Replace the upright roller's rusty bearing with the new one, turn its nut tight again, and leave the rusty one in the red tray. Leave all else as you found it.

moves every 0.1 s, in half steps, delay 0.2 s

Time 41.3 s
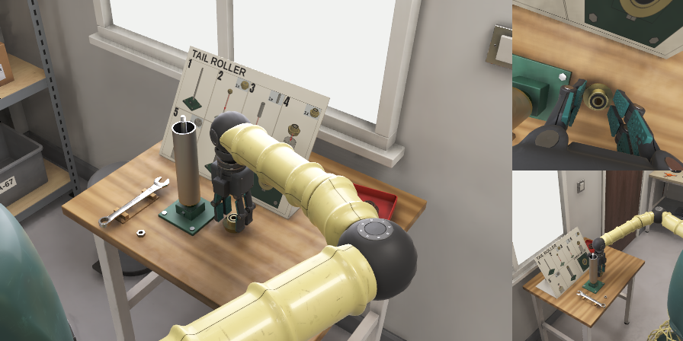C538 R488731506500600500581500442048e545656401

R498498500500500500460
R500500500500500500460
R500500500500500500468
hold
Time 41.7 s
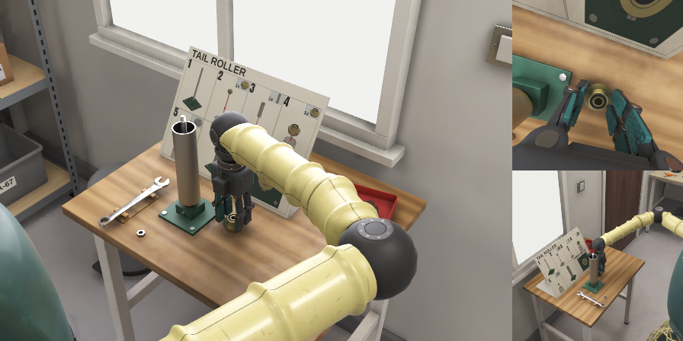C538 R488731506500600500581500442032e545655401

hold
hold
hold
R500478500
R500452500e502478496
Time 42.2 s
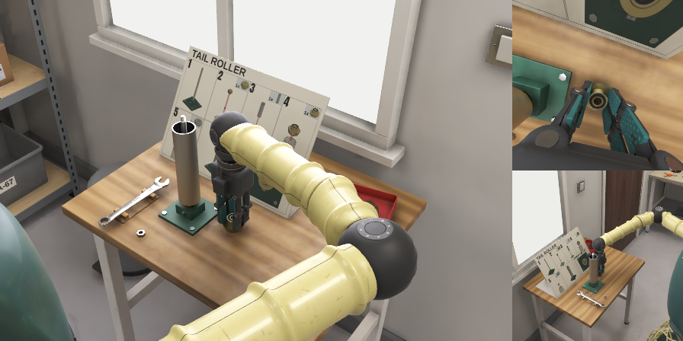C538 R488731506500600500581500442029e545655401

R498420500e500460496
R496398500e496446498
R494386502e494442498
R492382504e490438500
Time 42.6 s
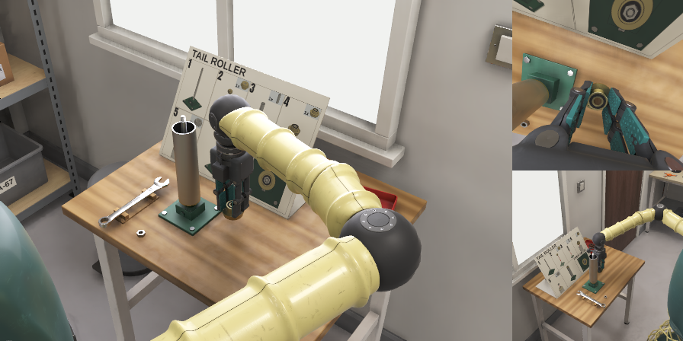C538 R488718506500600500581500442029e545650400

R490382506e486436503
R486382507e482440507
R480384509e478442511
R476386511e474442513
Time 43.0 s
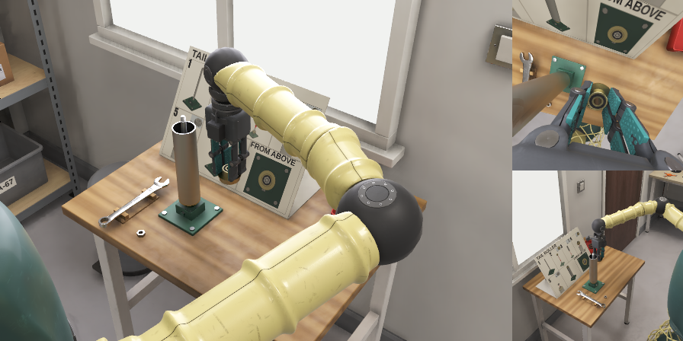C538 R486692507500600500581500442029e543637400

R468390513e469442517
R461392515e463442521
R447400520e455444530
R439416524e451452536
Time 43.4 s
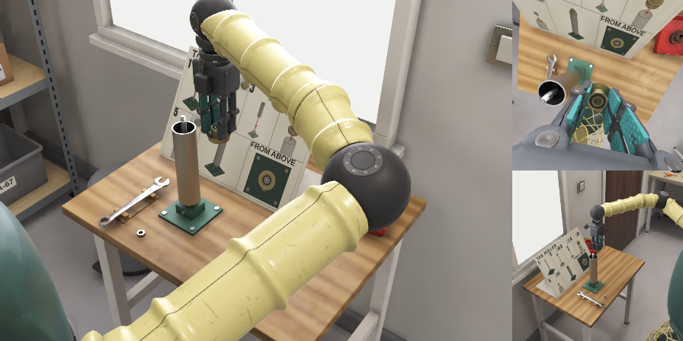C538 R480667509500600500581500442029e538624403

R437454526e455472538
R441488526e463490535
R459520518e479506527
R476536509e495514514
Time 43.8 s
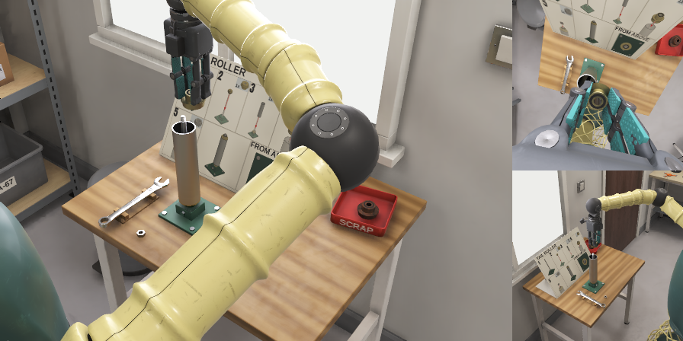C538 R467653514500600499581500442029e528614410

R490528502e502516506
R498512500
hold
hold
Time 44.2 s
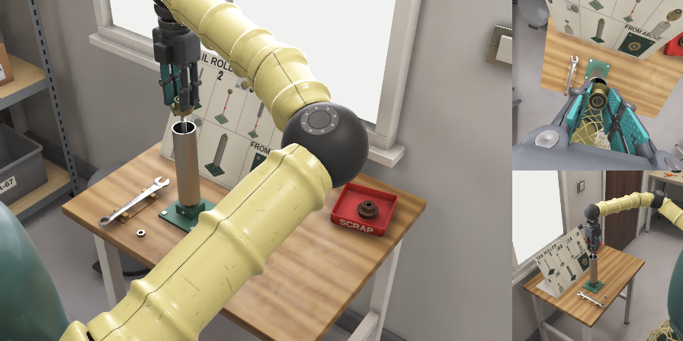C538 R463659516500600500581500442029e525616415

R500508500
R498518500
R498522500
R500522500
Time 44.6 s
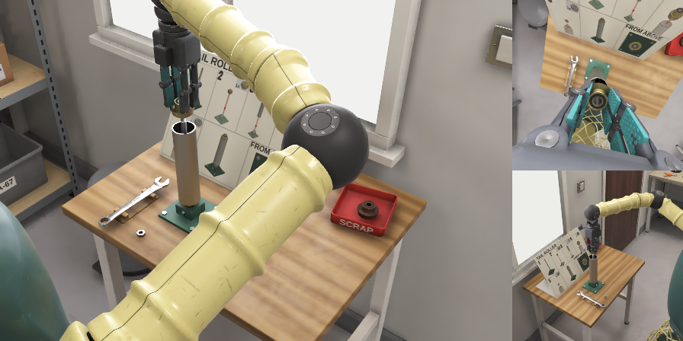C538 R462660516500600500581500442029e525616415

R500524498
R500526498e506516502
R500526500e506518502
R500526500e504514502
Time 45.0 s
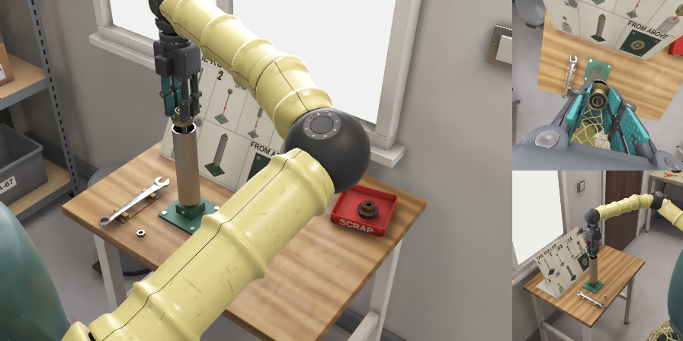C538 R462666516500600500581500442029e526618415

R498522500e504514502
R498518500
R500510500
hold
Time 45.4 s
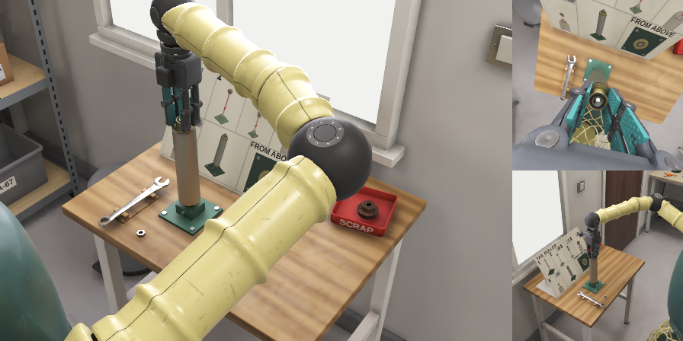C538 R462671516500600500581500442029e527622415

hold
R500504500500500500514
hold
hold
hold
